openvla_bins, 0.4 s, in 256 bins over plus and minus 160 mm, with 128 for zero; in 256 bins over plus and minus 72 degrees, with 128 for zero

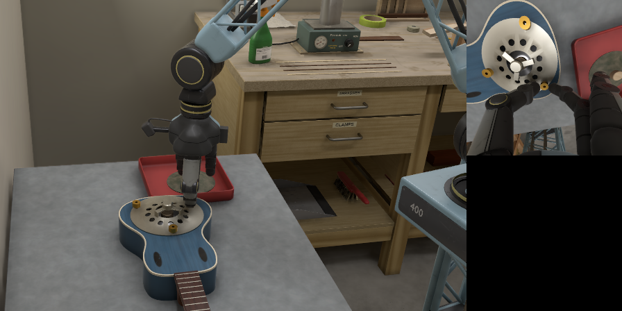R -85 75 1343, -7 89 46, 5 -45 89, 16, tips 0 -20 175, 30 100 175, 0 19 177, -30 103 172. Camera 780, 7 -88 -46

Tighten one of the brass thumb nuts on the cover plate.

128 130 128 133 63 95 33 128 127 128 128 136 122 128 128 128 128 141 118
